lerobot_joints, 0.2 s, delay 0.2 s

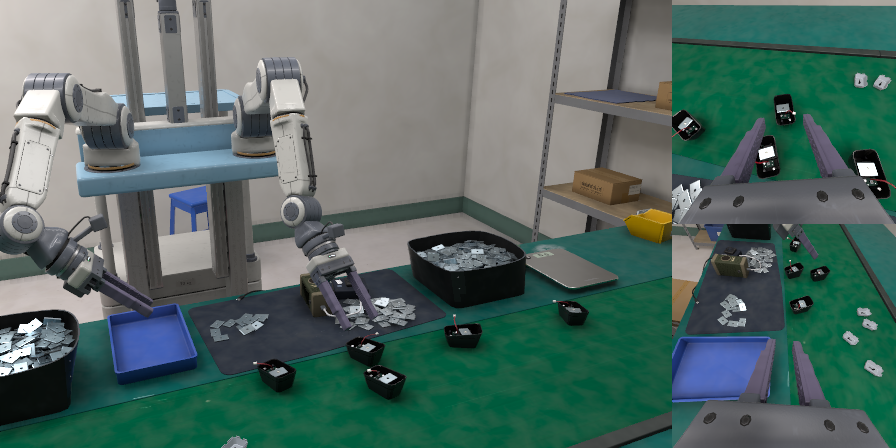R joints 19 64 69 50 70 49, 816 -182 169, 7 74 -67, 100 -10 0, 25. L joints -5 61 91 41 -24 156, 922 191 118, 71 20 -67, 27 -96 0, 56. Torso joints 749. Camera 1831 -244 674, -86 37 -34, 39 92 0
{"right_j1.pos": 18.7, "right_j2.pos": 64.2, "right_j3.pos": 69.3, "right_j4.pos": 50.1, "right_j5.pos": 69.9, "right_j6.pos": 48.6, "right_grip.pos": 31, "left_j1.pos": -5.3, "left_j2.pos": 61.3, "left_j3.pos": 91.4, "left_j4.pos": 41.3, "left_j5.pos": -24.1, "left_j6.pos": 155.6, "left_grip.pos": 70, "t1.pos": 748.8}

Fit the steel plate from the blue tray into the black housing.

{"done": true}
